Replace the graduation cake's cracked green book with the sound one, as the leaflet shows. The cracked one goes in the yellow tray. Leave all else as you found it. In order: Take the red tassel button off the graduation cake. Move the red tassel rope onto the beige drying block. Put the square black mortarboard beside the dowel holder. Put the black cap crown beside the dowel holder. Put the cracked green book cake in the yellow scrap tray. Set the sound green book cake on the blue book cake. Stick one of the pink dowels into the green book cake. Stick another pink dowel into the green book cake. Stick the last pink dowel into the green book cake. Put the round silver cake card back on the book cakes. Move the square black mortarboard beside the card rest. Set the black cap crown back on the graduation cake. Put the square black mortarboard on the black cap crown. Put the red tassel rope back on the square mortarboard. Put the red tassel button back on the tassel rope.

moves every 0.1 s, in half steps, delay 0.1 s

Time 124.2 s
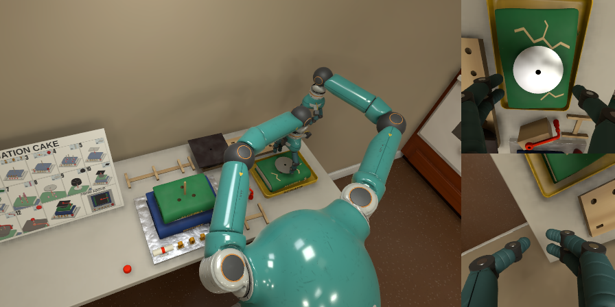C549 R602746515500600500400500495021t500480645i512519646m488519646e655693463 L576754467500600500543500410096t500557645i512444647m488444647e524695413

hold
hold
hold
hold
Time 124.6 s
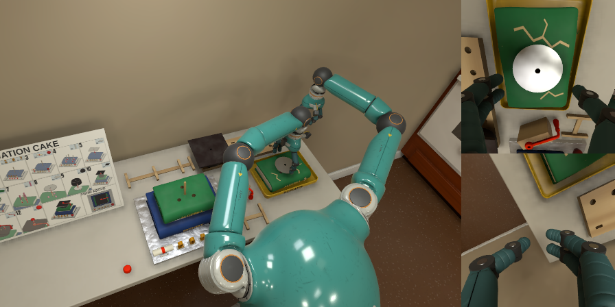C549 R601746514500600500400500496021t500480645i512519646m488519646e655693462 L576754466500600500543500410096t500557645i512444647m488444647e524695413

hold
L509514504
L516526510
L516530510
L513528507
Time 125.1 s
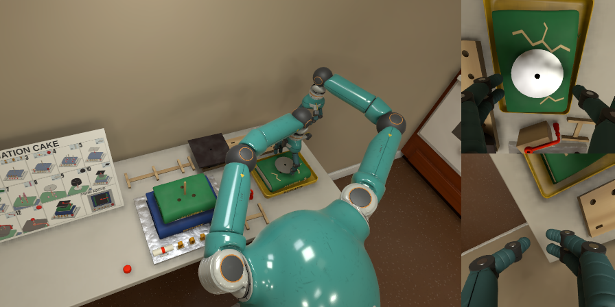C549 R601746514500600500400500496021t500480645i512519646m488519646e655693462 L578757467500600500543500410096t500557645i512444647m488444647e527697413

L506524503
L503520501
hold
hold
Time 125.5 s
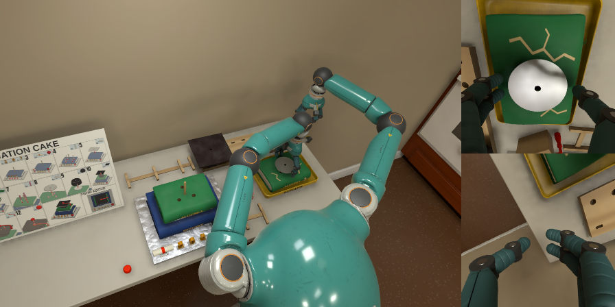C549 R601746514500600500400500496021t500480645i512519646m488519646e655693462 L580762468500600500543500410096t500557645i512444647m488444647e529700414

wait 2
Lt500495500i500503500m500503500
Lt500494500i500509500m500509500
Li500504500m500504500
Li500504500m500504500
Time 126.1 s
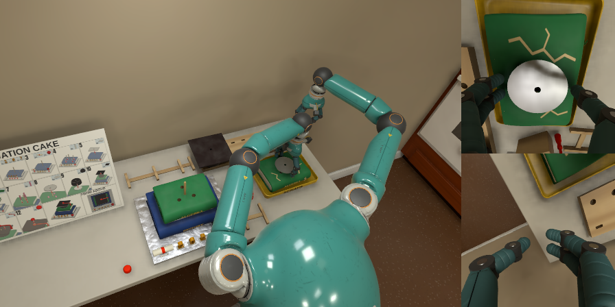C549 R601746514500600500400500496021t500480645i512519646m488519646e655693462 L580762468500600500543500410089t500554645i512447647m488447647e529700414

Li500504500m500504500
Lt500499500
Lt500497500
Lt500499500i500501500m500501500
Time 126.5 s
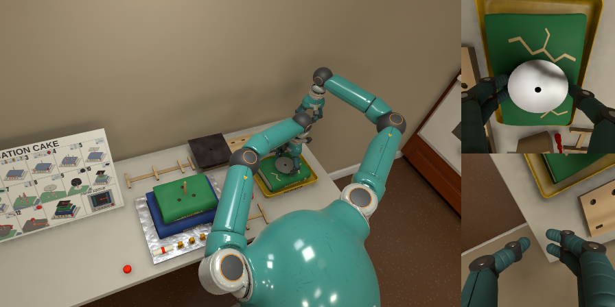C549 R601746514500600500400500496021t500480645i512519646m488519646e655693462 L580762468500600500543500410081t500551645i512453647m488453647e529700414

Lt500496500i500503500m500503500
Lt500495500i500504500m500504500
Lt500494500i500505500m500505500
Lm500505500
Lt500494500i500505500
Lm500505500
hold
Lt500496501i500503500m500503500
L500494500t500497501
L500486500t500498500i500502500m500502500
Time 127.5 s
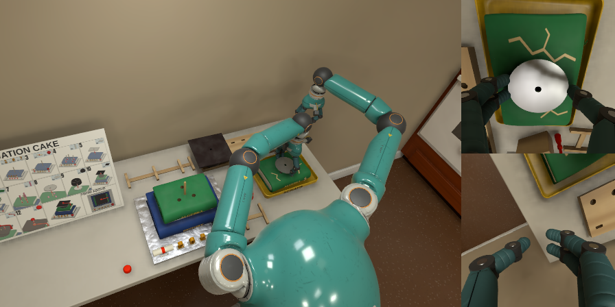C549 R601746514500600500400500496021t500480645i512519646m488519646e655693462 L580762468500600500543500410077t500549645i512455647m488454647e529700414

L500476500
L497466499t500496500
L485458492
R496500497 L468454483t500497500
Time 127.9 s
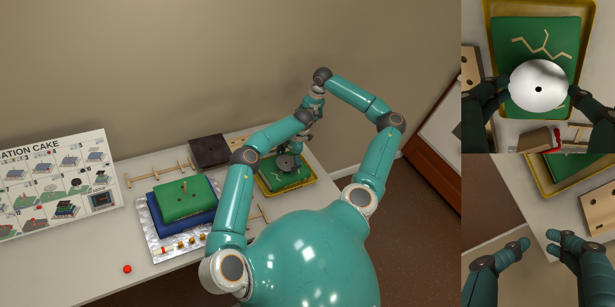C549 R601746514500600500400500496021t500480645i512519646m488519646e655693462 L580759468500600501543501409078t500550646i512455647m488454647e529698413

R484506481 L441458470
R468512465 L419464456
R455516447 L409468450
R444518435 L407470451
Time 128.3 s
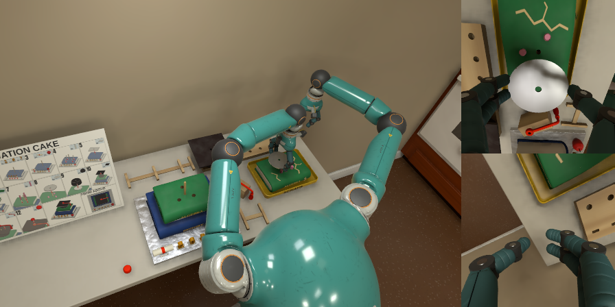C549 R598747510500600500400500496021t500480645i512519646m488519646e655693462 L568748462500600501543501410078t500550646i512454647m488454647e512690412

R438520428 L407470451e399472467
R435522428 L407468451e406468458
R439520430 L408466449e411476454
R448518439 L408468449e412482447
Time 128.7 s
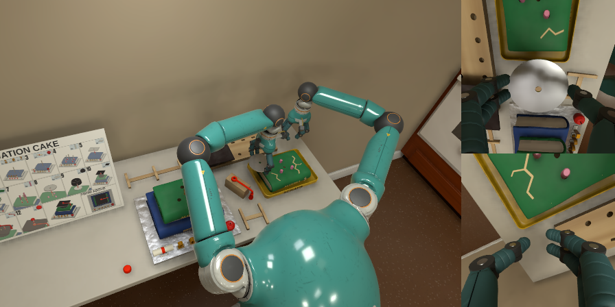C549 R585752495500600501400500496021t500480645i512519646m488519646e653693464 L547741450500600501543501410078t500550646i512454647m488454647e488683404

R460514453 L407470451
R473508469 L408466453
R485506485 L409468450
Re497492499 L409468450
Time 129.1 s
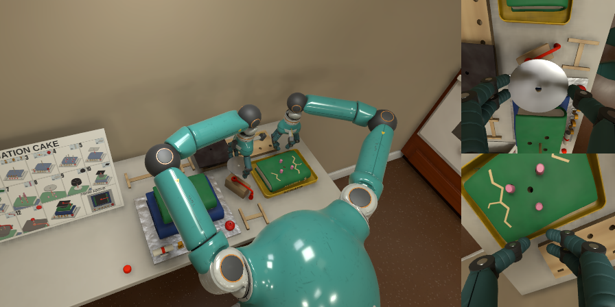C549 R576755484500600501400500496021t500480645i512519646m488519646e648694466 L527734439500600501543501410078t500550646i512454647m488454647e469680392

R500500500500498500500 L409470450
L409470450e443494421
L406472449e449496418
L406478449e452502417
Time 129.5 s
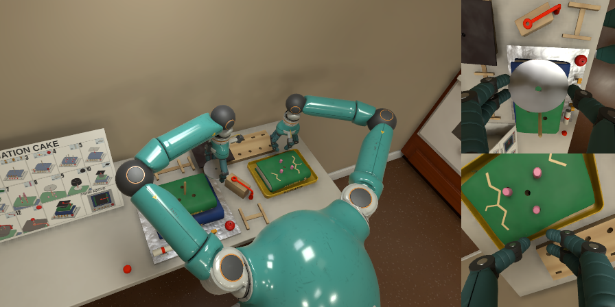C549 R575755483500600500400500495021t500480645i512519646m488519646e647693466 L507728428500600501543501410078t500550646i512454647m488454647e455679375

L405488448e457512417
L404494449e462514414
L404496449e467516411
L405496448e475518416
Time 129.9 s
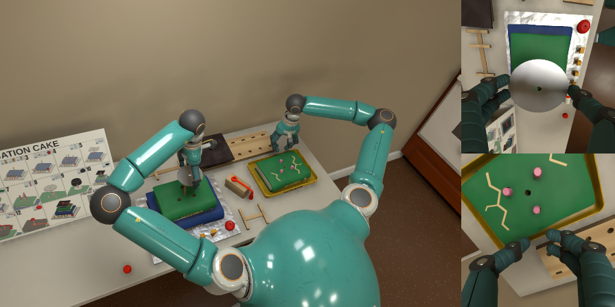C549 R575755483500600500400500495021t500480645i512519646m488519646e648693466 L485724416500600501543501410078t500550646i512454647m488454647e445681355

L405496448e482516417
L404496449e488514421
L404496449e493514425
L404496449e498512431
